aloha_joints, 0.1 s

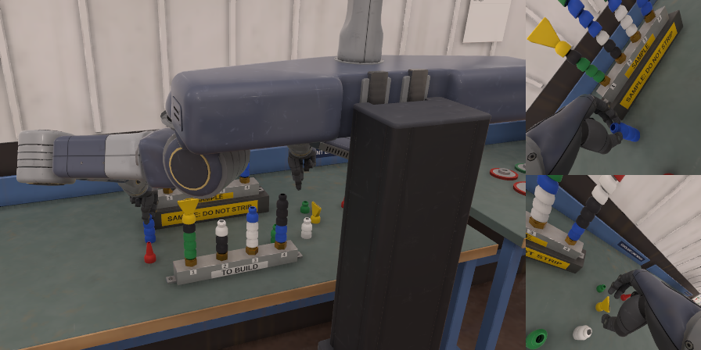R joints 31 56 -77 94 13 -98 67, 551 -165 1013, 2 -15 -99, 92 -38 8, 38, tips 15 20 124, 24 74 126, 6 73 125, -10 40 66, -22 40 58. L joints 48 80 -114 73 66 -23 19, 622 252 930, 12 6 -99, -92 39 -9, 12, tips 16 -34 124, 24 -61 125, 6 -62 125, -10 -40 61, -21 -40 55. Torso joints 684. Base. Camera -546 363 1555, 86 -33 -40, -35 -94 2
[0.831, 1.391, -1.994, 1.267, 1.156, -0.407, 0.331, 0.13, 0.016, -0.034, 0.124, 0.024, -0.061, 0.125, 0.006, -0.062, 0.125, -0.010, -0.040, 0.061, -0.021, -0.040, 0.055, 0.533, 0.971, -1.336, 1.643, 0.227, -1.706, 1.174, 0.40, 0.015, 0.020, 0.124, 0.024, 0.074, 0.126, 0.006, 0.073, 0.125, -0.010, 0.040, 0.066, -0.022, 0.040, 0.058, 0.684, 0.000, 0.000, 0.000]

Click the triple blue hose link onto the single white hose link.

[0.842, 1.432, -1.978, 1.308, 1.175, -0.437, 0.341, 0.00, 0.017, -0.053, 0.118, 0.022, -0.051, 0.122, 0.006, -0.052, 0.121, -0.010, -0.040, 0.059, -0.021, -0.039, 0.055, 0.464, 0.979, -1.279, 1.391, 0.187, -1.650, 1.286, 0.40, 0.015, 0.021, 0.124, 0.024, 0.074, 0.126, 0.006, 0.073, 0.125, -0.010, 0.040, 0.065, -0.022, 0.039, 0.059, 0.683, 0.000, 0.000, 0.000]
